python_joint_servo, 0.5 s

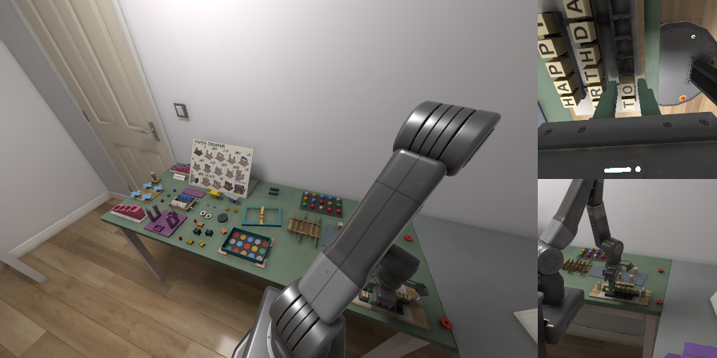R joints 34 42 122 -1 16 -123, 274 -226 43, 0 0 -100, -100 0 0, 27. Torso joints 475. Base. Camera -87 28 751, 75 27 -60, 34 -94 0
arm.servo_j([0.597, 0.740, 2.130, -0.019, 0.272, -2.154])
arm.gripper.move(0.027)
torso.move(0.475)
base.move(0.000, 0.000, 0.000)

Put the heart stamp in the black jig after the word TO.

arm.servo_j([0.519, 0.611, 2.042, -0.011, 0.489, -1.986])
